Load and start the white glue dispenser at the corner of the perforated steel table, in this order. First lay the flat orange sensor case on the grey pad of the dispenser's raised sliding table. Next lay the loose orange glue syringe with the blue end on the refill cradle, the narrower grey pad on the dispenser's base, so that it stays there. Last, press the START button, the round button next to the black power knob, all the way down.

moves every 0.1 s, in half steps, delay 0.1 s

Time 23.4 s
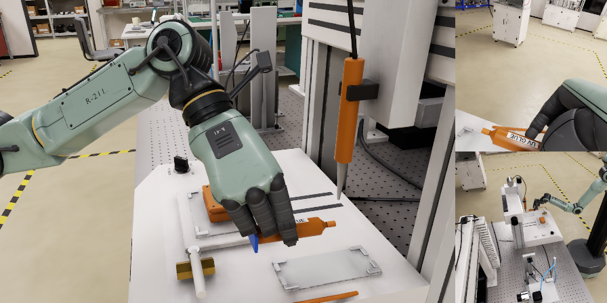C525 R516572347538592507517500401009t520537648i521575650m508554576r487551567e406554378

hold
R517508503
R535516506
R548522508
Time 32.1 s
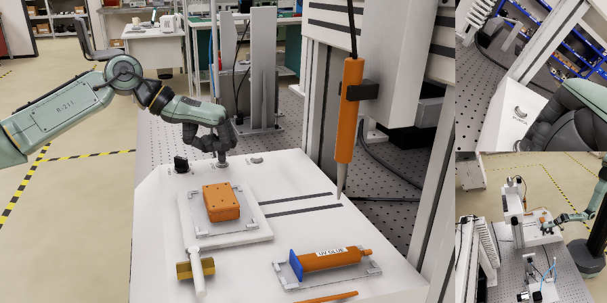C525 R494587431527596499596473493000t527553597i523558649m508553590r487549580e376563390

R496474499
R491448497i500498499
R483432497i500499500
R477428496500498500500
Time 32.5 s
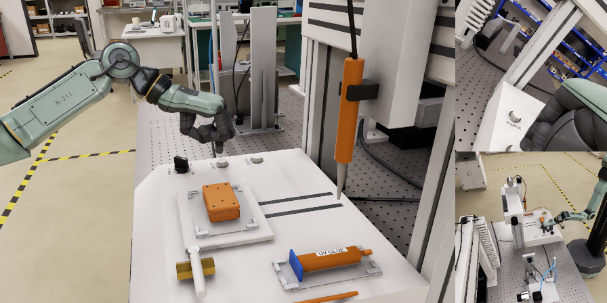C525 R492579431526596498596474493000t527553597i523557648m508553590r487549580e377563390

R475434496
R477444496i500501500
R477452496
R479460495
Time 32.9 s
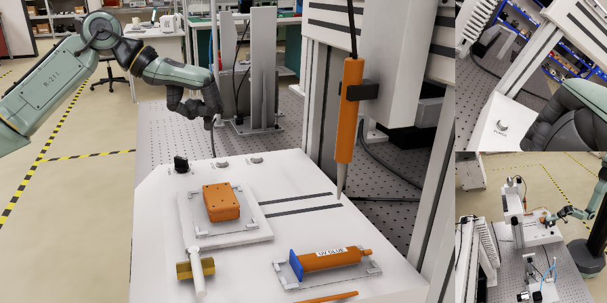C525 R487566430527596499596473494000t527553597i523557649m508553590r487549580e378563391

R483470497i500498500
R492484499
hold
Ri500501500
